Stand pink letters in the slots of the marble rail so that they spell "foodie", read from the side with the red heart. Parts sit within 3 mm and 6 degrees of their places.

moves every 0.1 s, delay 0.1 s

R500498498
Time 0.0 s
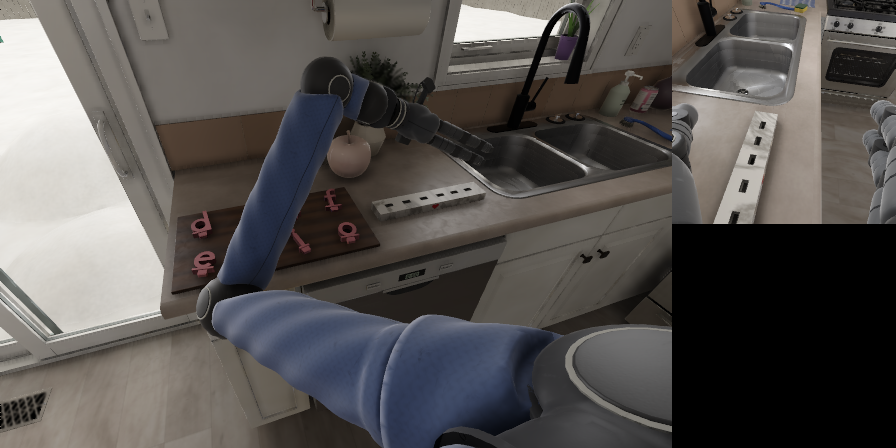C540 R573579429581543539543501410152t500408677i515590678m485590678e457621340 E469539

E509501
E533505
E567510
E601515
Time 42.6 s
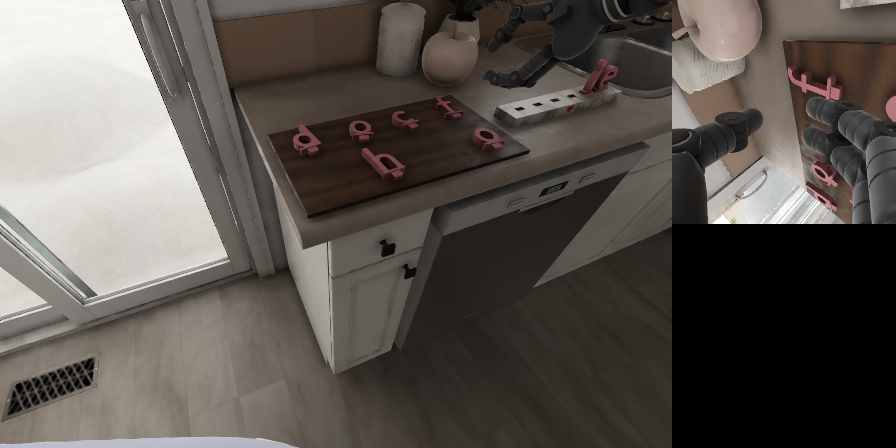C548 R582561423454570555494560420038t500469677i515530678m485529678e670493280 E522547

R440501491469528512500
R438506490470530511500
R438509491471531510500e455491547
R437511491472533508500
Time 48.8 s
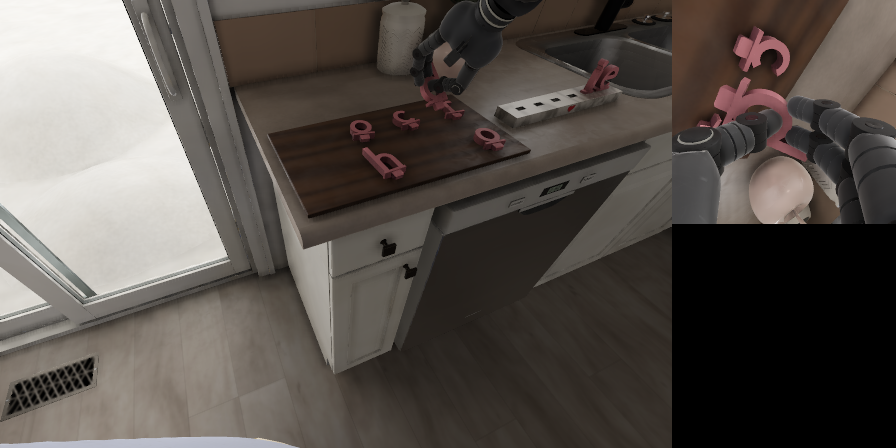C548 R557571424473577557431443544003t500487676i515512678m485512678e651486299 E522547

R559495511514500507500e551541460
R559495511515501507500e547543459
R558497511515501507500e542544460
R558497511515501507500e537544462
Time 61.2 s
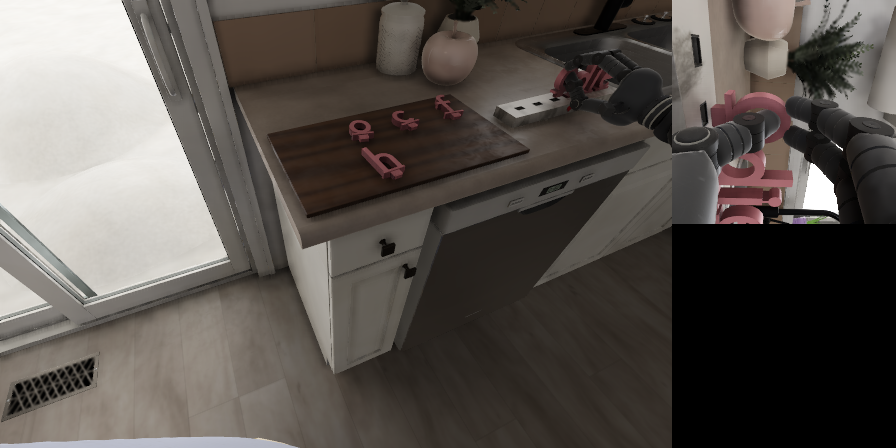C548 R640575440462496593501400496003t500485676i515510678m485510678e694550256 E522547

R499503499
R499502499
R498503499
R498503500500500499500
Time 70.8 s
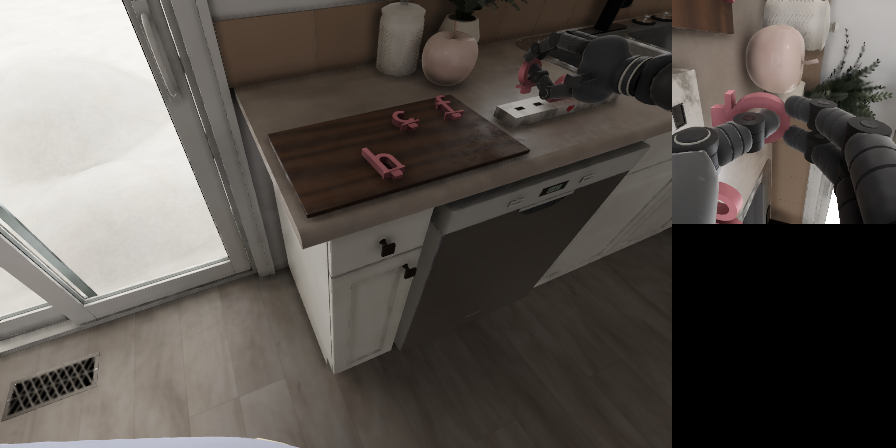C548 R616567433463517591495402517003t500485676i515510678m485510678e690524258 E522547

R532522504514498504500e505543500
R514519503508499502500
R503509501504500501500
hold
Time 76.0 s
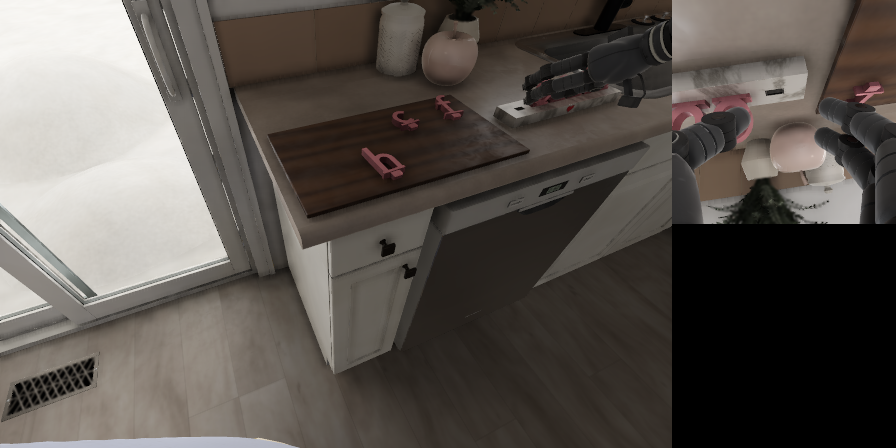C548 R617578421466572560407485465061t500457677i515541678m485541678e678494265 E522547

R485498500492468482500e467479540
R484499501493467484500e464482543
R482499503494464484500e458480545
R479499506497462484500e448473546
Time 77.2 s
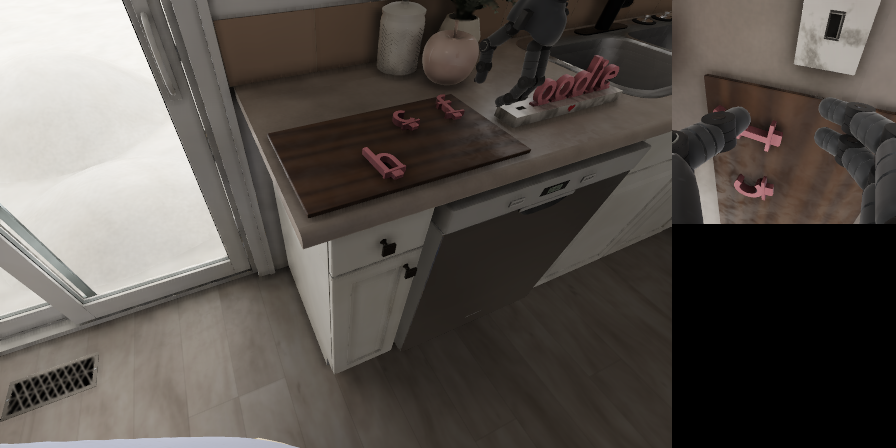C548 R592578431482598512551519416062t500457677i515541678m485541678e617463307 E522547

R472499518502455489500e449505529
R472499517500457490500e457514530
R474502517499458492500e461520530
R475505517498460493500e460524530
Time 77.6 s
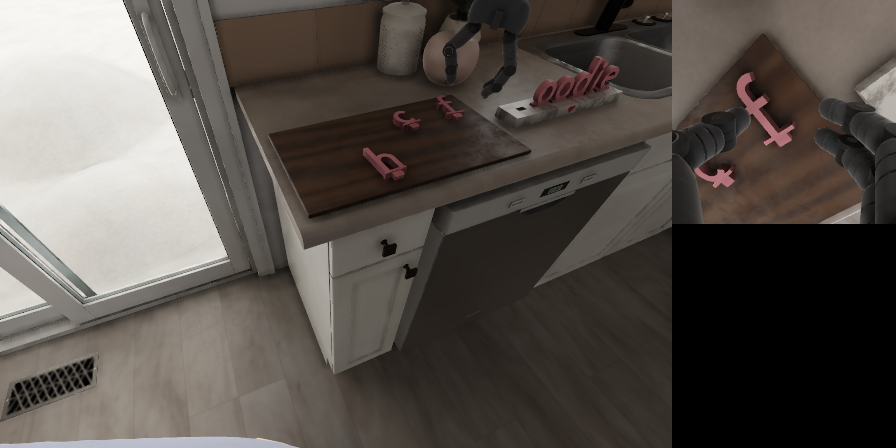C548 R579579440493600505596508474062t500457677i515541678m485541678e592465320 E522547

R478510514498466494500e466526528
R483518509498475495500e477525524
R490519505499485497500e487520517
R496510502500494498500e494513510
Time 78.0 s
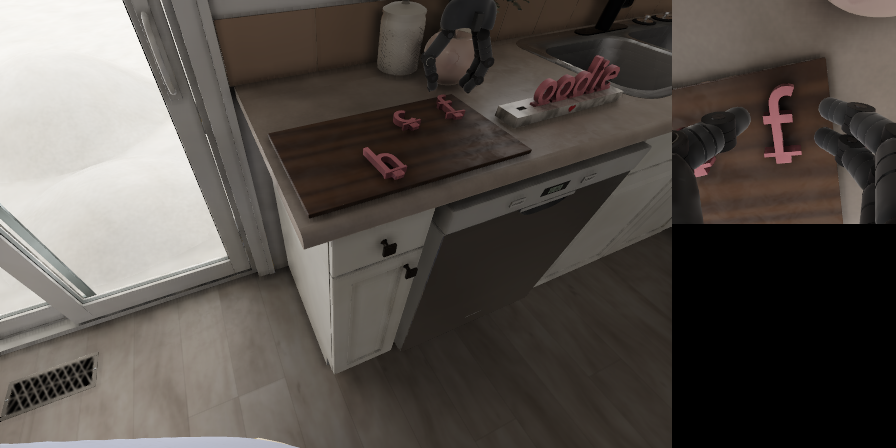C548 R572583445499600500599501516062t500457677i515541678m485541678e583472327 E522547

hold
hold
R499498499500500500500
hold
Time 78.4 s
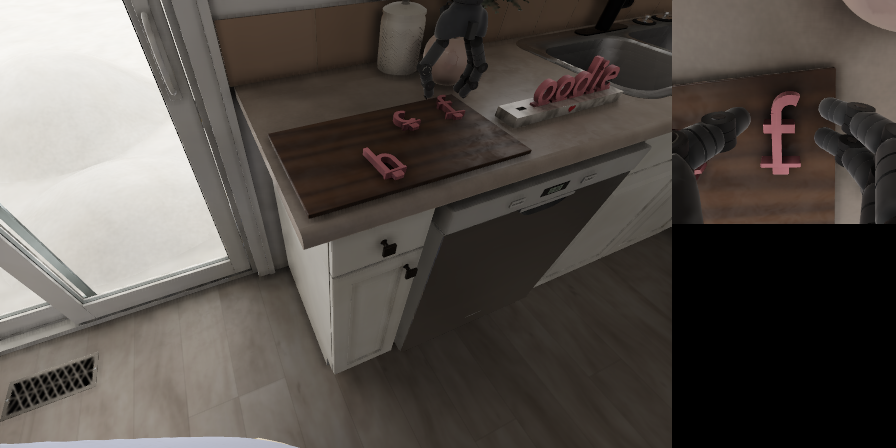C548 R572586445500600500598500521062t500457677i515541678m485541678e581474329 E522547

hold
hold
hold
R499498498
hold
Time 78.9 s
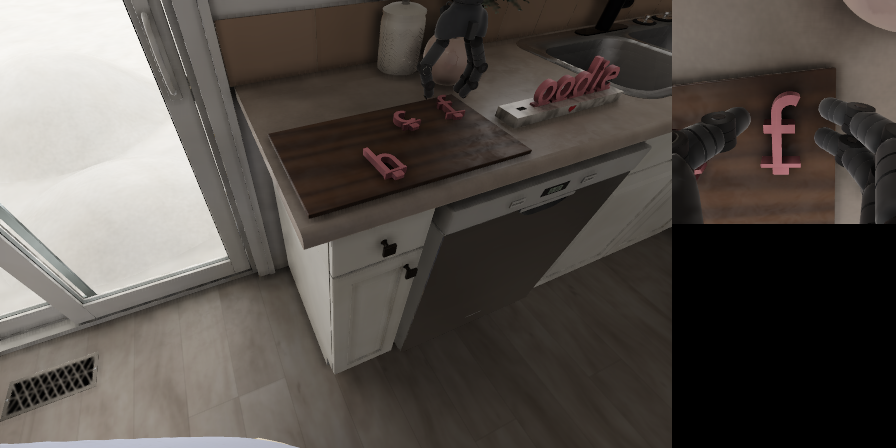C548 R572586445500600500598500521062t500457677i515541678m485541678e581474329 E522547

hold
hold
R499500499t500508500i500491500m500492500
R499502500t500512500i500488500m500488500
R499504500t500512500i500487500m500488500e503511507
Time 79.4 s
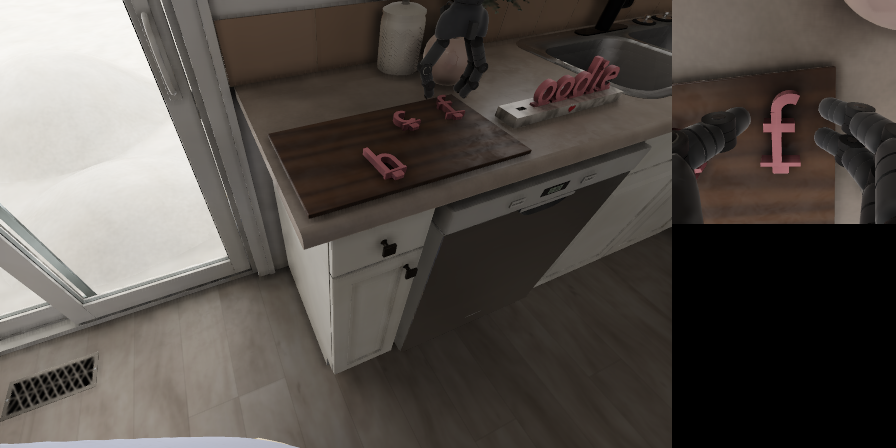C548 R572586445500600500598500521059t500458677i515540678m485540678e582473329 E522547

R499504500t500512500i500487500m500488500e505513507
R499504499500501500500t500512500i500489500m500488500e505512507
R498505499t500503499i500497499m500498499e503512507
R498504500t500502500i500496500m500498500e503512507
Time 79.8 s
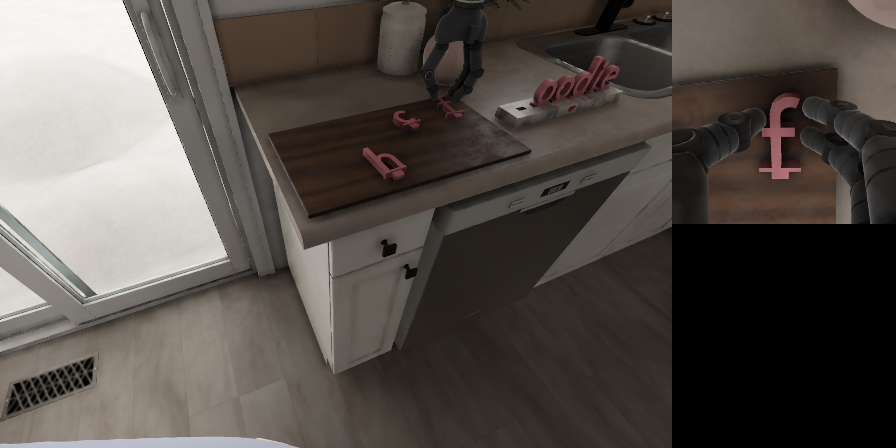C548 R572589445500600500598500521025t500476677i515523679m485523678e584477330 E522547

R499504500t500502500i500498500m500499500e502512506
R499504499t500507499i500494499m500495499e503512506
R498505499t500501500i500499500m500499500e503512506
R499504499t500503499i500496499m500498499e502510506
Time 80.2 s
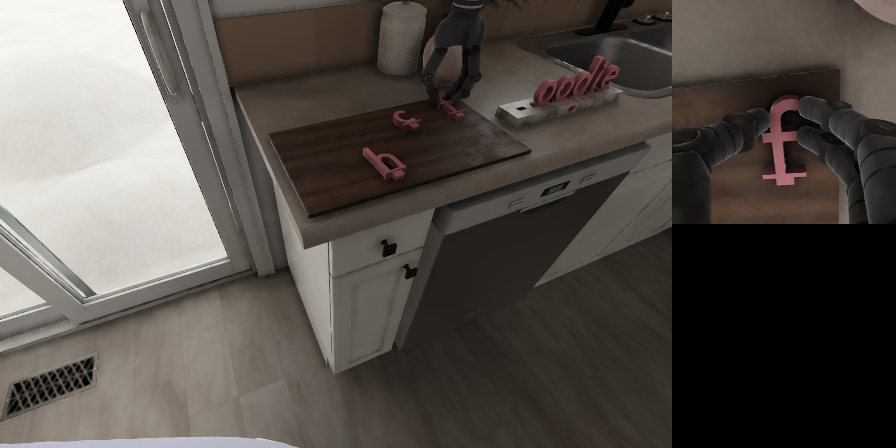C548 R572591445500600500598500520023t500476677i515522678m485523678e586479331 E522547

Rt500506498i500494498m500495499
R499499499t500510497i500492498m500493498
hold
Rm500493498
hold
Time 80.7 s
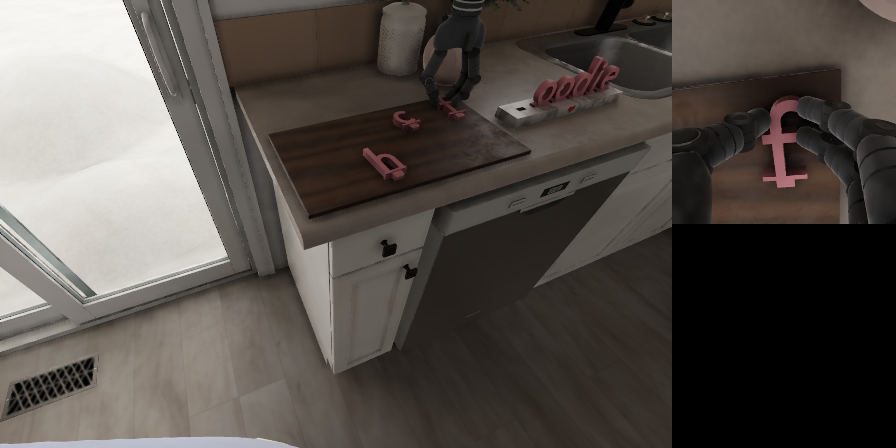C548 R572591445500600500598500520022t500477676i515520678m485523678e587480332 E522547

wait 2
R498495500
R499488499501500500500
R501473499503500501500
R505462498506500502500
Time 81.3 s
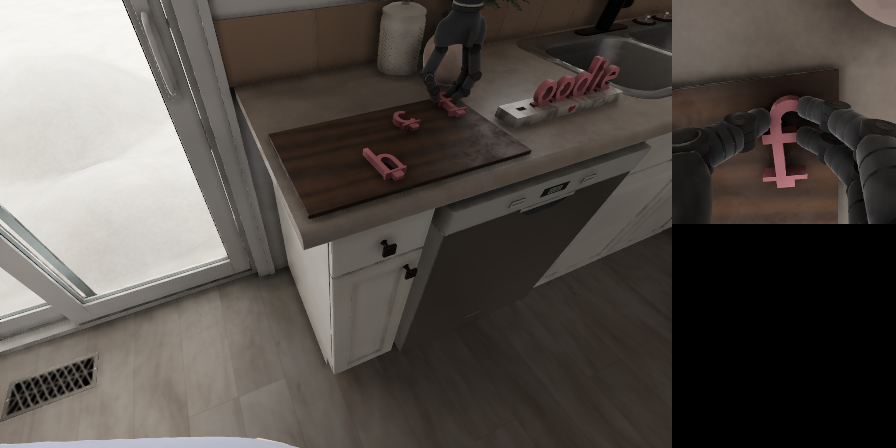C548 R572588445500600501598500521022t500477676i515521678m485523678e587479331 E522547

R510466497510500504500e535480476
R515478496515500506500e556484470
R517485495517500507500
R517486495518499508500
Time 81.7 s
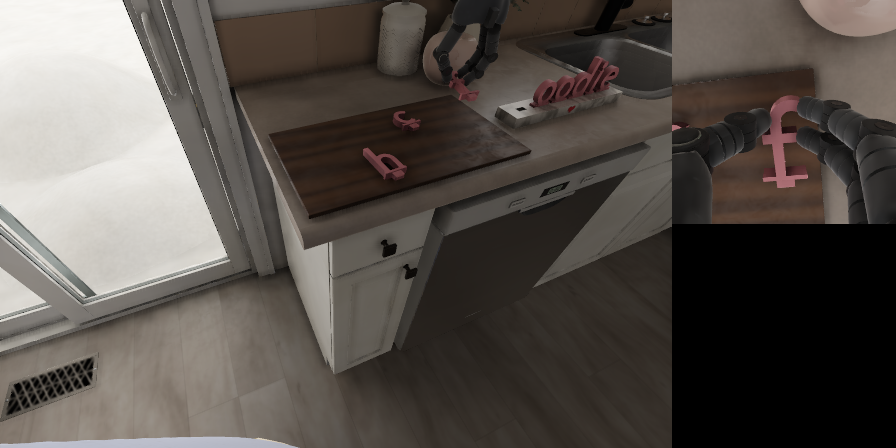C548 R578576445493598521598503521022t500477676i515521678m485523678e608468317 E522547

R517486494519499508500
R518487493520500509500
R519487491520500509500
R522489490521500509500
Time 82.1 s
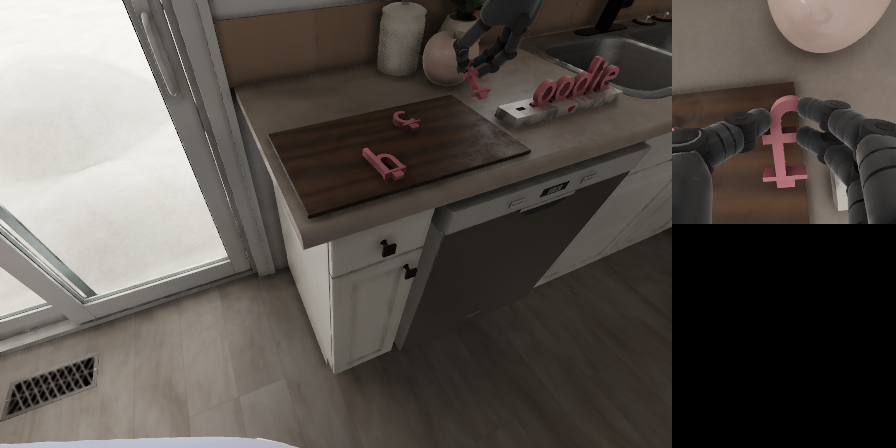C548 R584571443483589543597507523022t500477676i515521678m485523678e629469304 E522547

R522489489522499510500
R524491487523499510500
R525491487524499510500
R525493486524499510500
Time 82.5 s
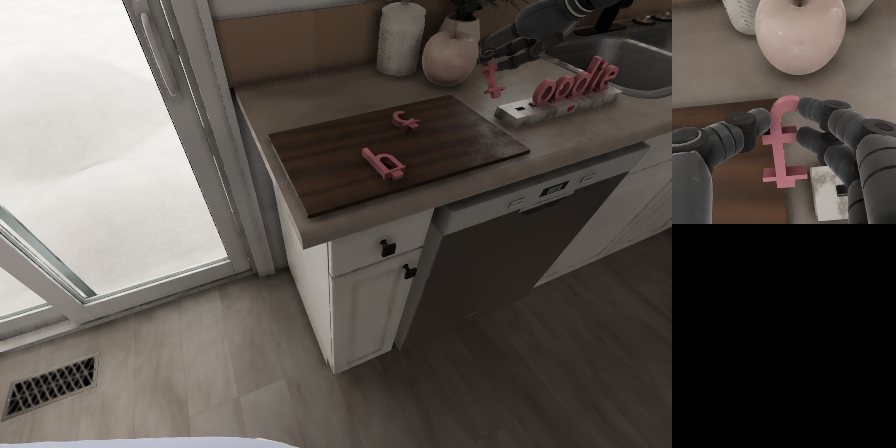C548 R593567440473568568596512527022t500477676i515521678m485523678e655477286 E522547

R526495485524499510500
R526497485524499510500e549556459
R527498485525500511500e543560463
R526501485525499510500
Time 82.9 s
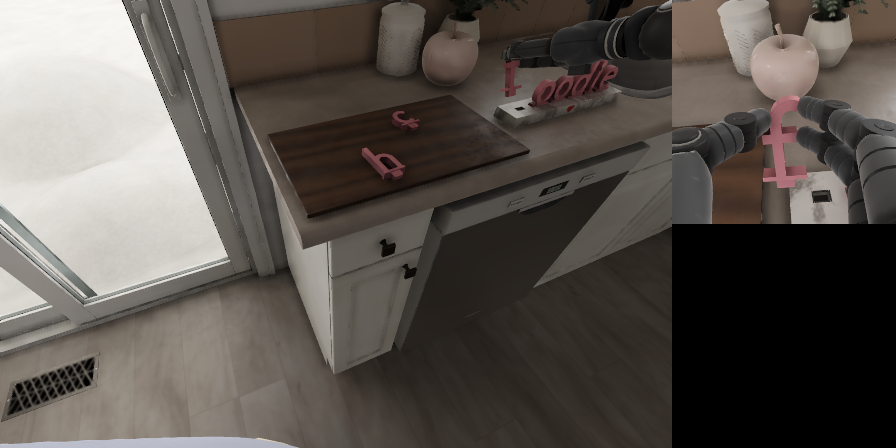C548 R605563434464533587593515532022t500477676i515521678m485523678e681501265 E522547

R527505485524499510500
R524511488521499509500
R517520493516500507500
R508521498510500504500
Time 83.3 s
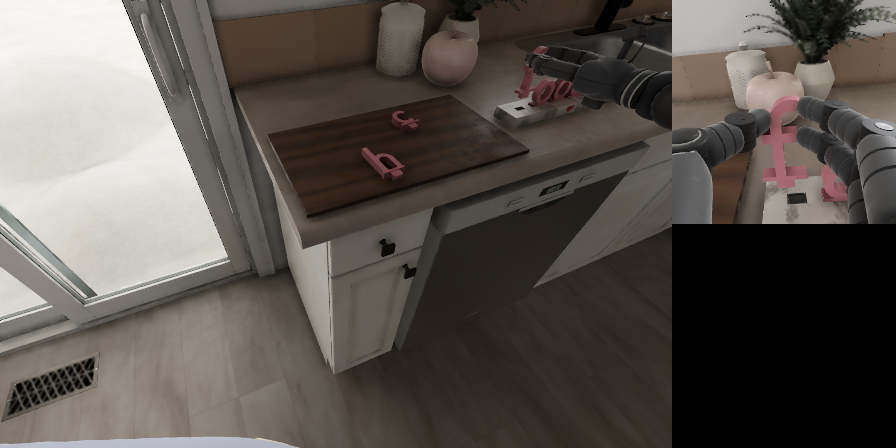C548 R614566430462506592591516537022t500477676i515521678m485523678e689519257 E522547

R502513500505500502500
hold
hold
R499499499501500500500
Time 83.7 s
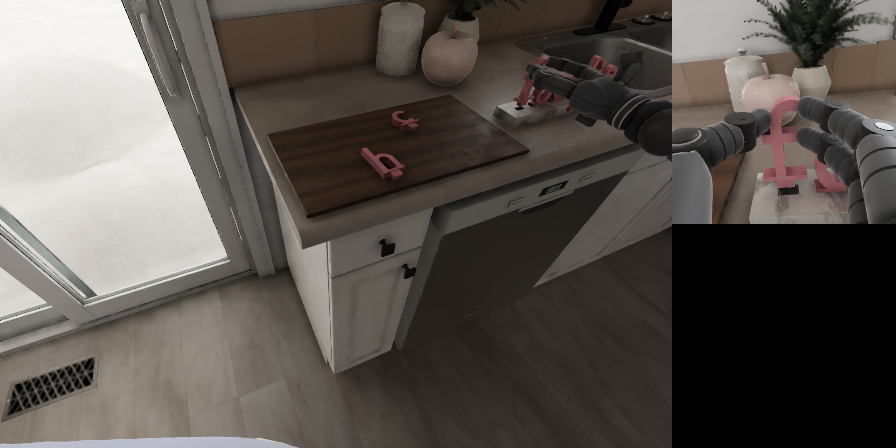C548 R616570429462500592591516538022t500477676i515521678m485523678e691528258 E522547

Re499500503
hold
hold
hold
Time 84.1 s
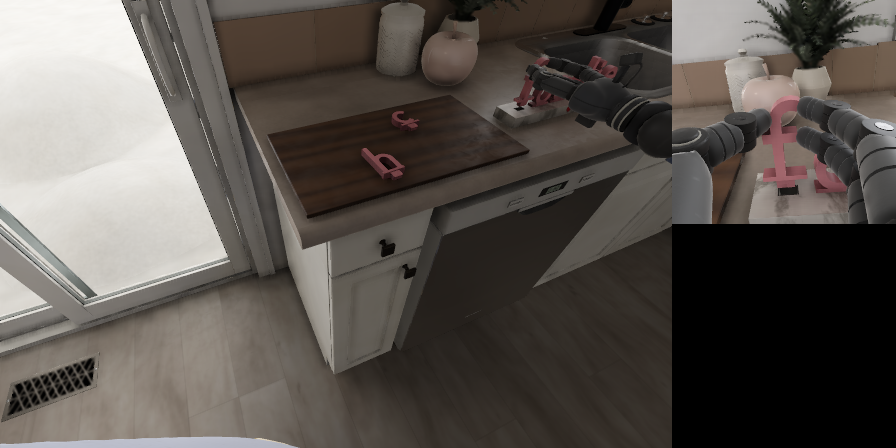C548 R616571429462499592591516538022t500477676i515521678m485523678e691528259 E522547

hold
hold
hold
R498498500
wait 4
R499499500
R500500500
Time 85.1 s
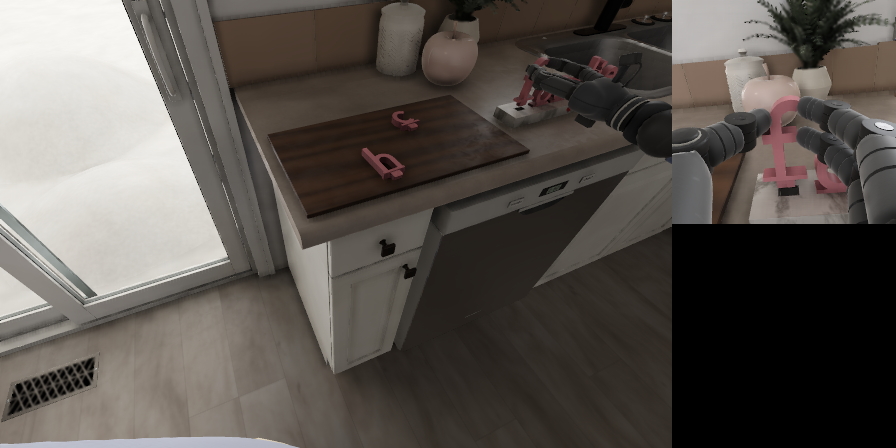C548 R616571430462499592591516538022t500477676i515521678m485523678e691528259 E522547

R500502500
R499503499500501500500
R498503499
R498502499
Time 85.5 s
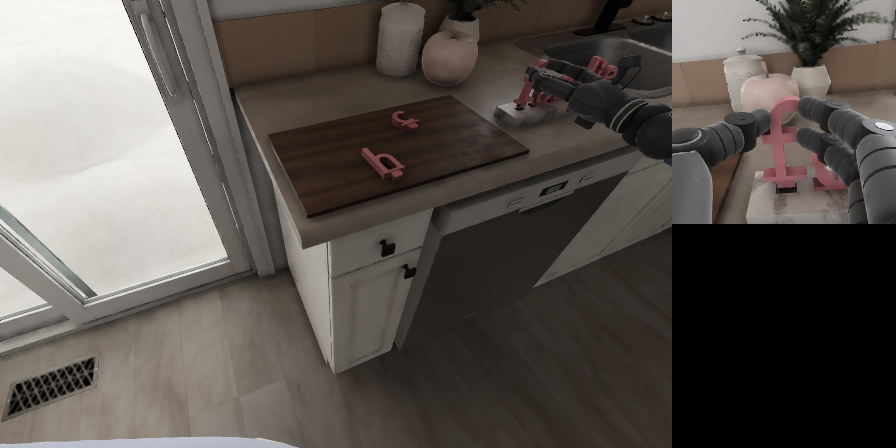C548 R616572430462499593591516538022t500477676i515521678m485523678e691529259 E522547

R499502500
R499503499
R499504498502500500500
R499504497503500500500
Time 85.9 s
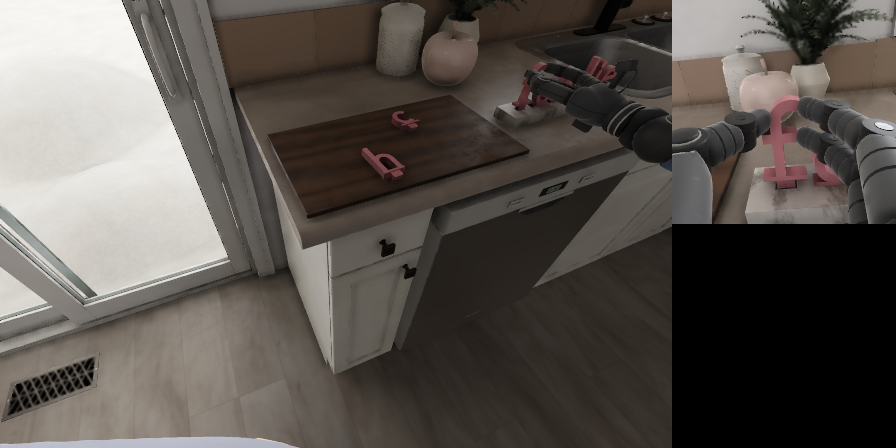C548 R616574430462499593591516537022t500477676i515521678m485523678e691530259 E522547

R499504497504500500500
R498503497
R498503498502500500500
R498502499
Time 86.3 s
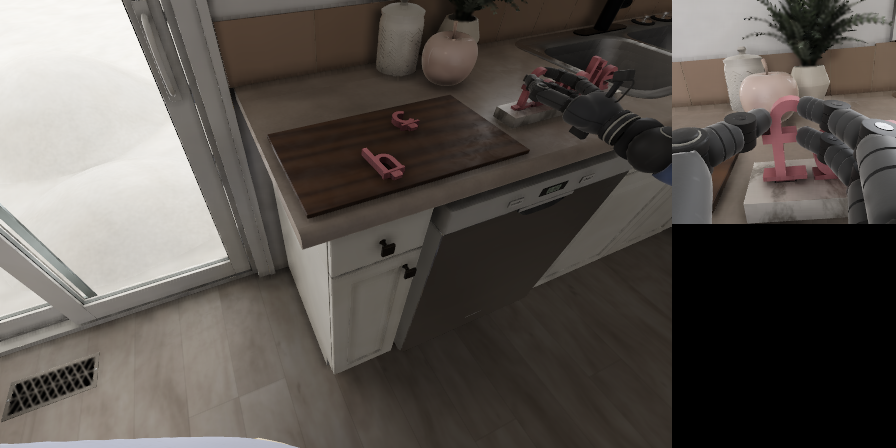C548 R616576429462495593591515538022t500477676i515521678m485523678e691533260 E522547

hold
hold
R498499499t500507498i500494498m500495499
R498498499t500502500i500498500m500499500
R499498496t500499500i500501500m500501500
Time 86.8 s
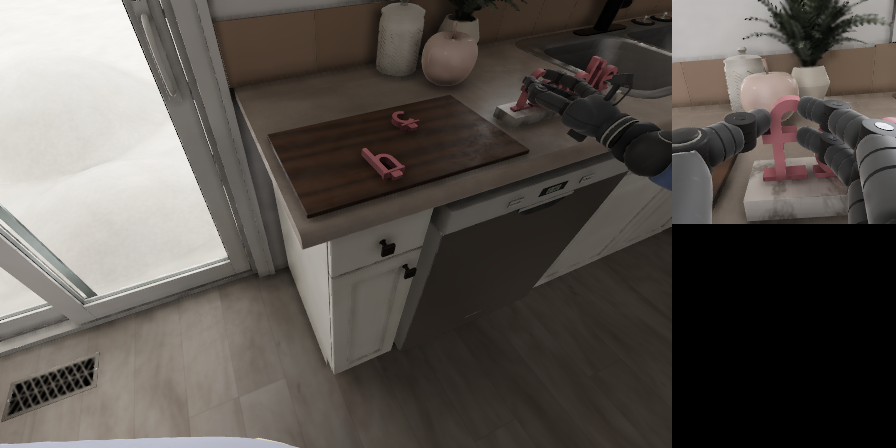C548 R616576429462494593591514538023t500477677i515521678m485523678e691534260 E522547

R501498490t500498500i500502500m500502500
R507495476499500500500t500497500i500504500m500503500
R515492462498500499500t500496500i500505500m500504500e511496459
R524488452494500497500t500488500i500513500m500512500e512487442
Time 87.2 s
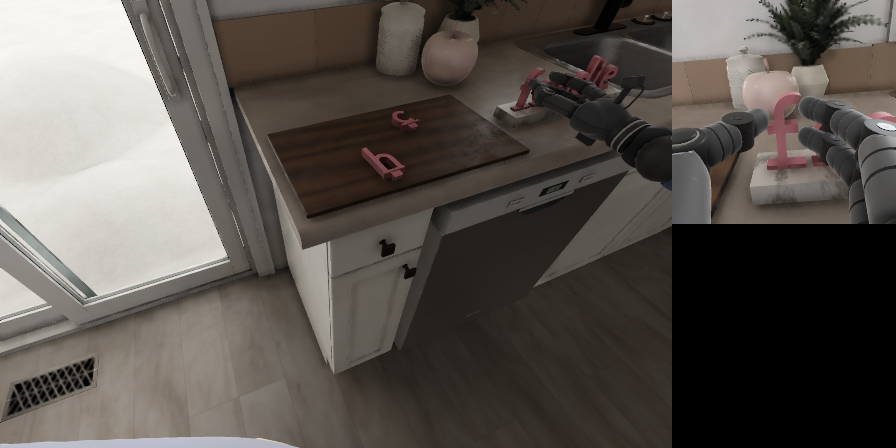C548 R620575419463495593592515537029t500474677i515524679m485526678e694533249 E522547

R528487451490499496500m500509500e511486432
R527487458490499496500e509498436
R522491467491499496500e506505448
R512495482494499497500
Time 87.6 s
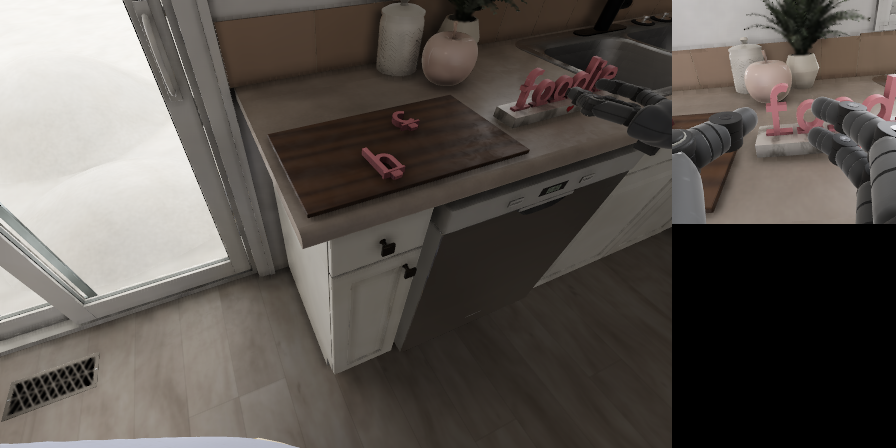C548 R630571404463507593592515536049t500463677i515535679m485535678e698530229 E522547

R503497494
R499498500
hold
hold
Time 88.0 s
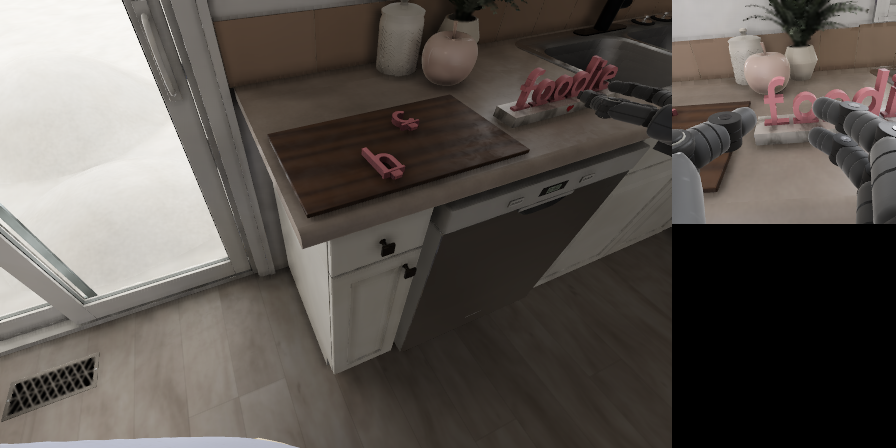C548 R632571400462511592592514536050t500463677i515535679m485535678e698531222 E522547

hold
hold
hold
hold
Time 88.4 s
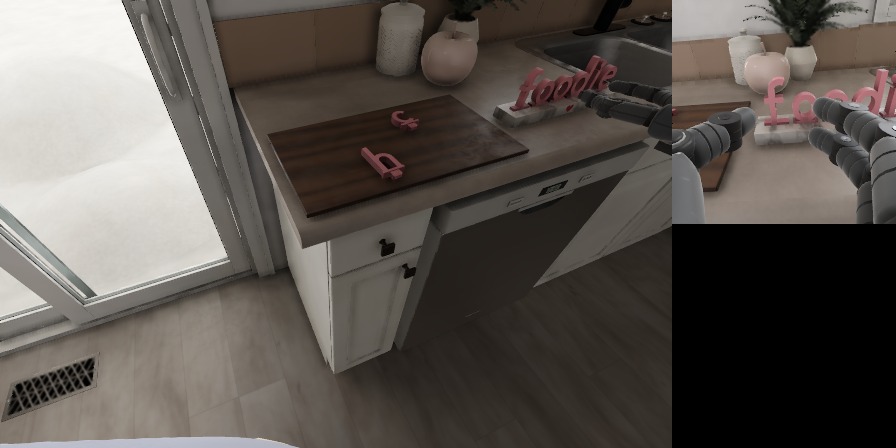C548 R632571400462511592592514536050t500463677i515535679m485535678e698531222 E522547

hold
hold
hold
hold
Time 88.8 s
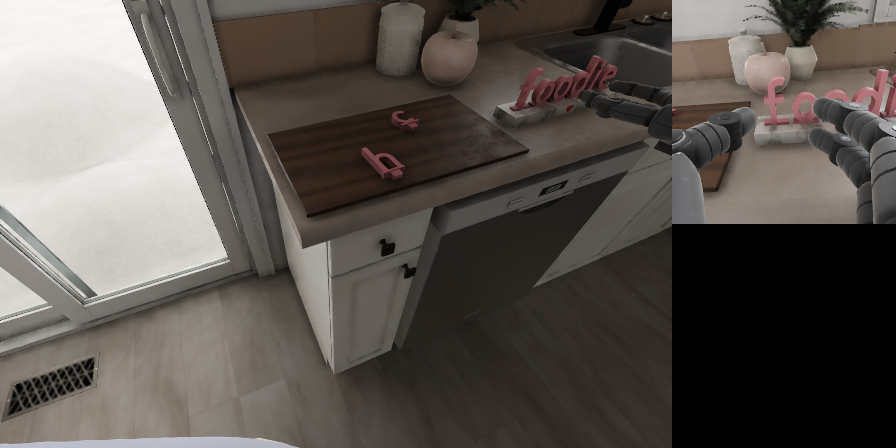C548 R632571400462511592592514536050t500463677i515535679m485535678e698531222 E522547

hold
hold
hold
hold
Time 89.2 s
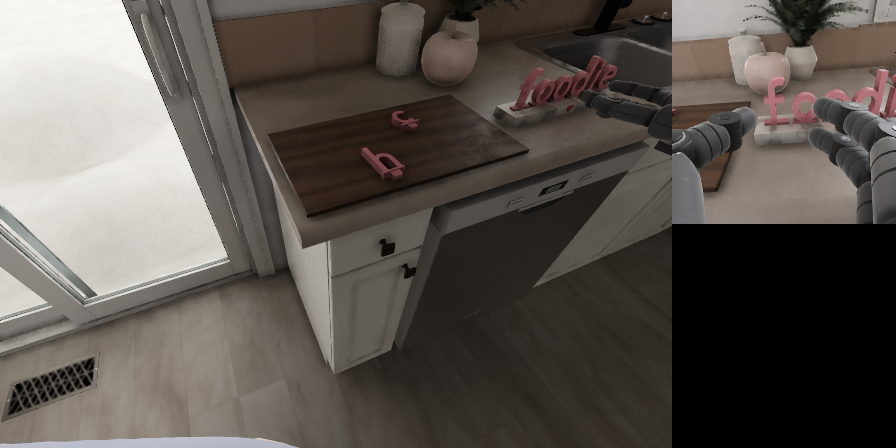C548 R632571400462511592592514536050t500463677i515535679m485535678e698531222 E522547

done
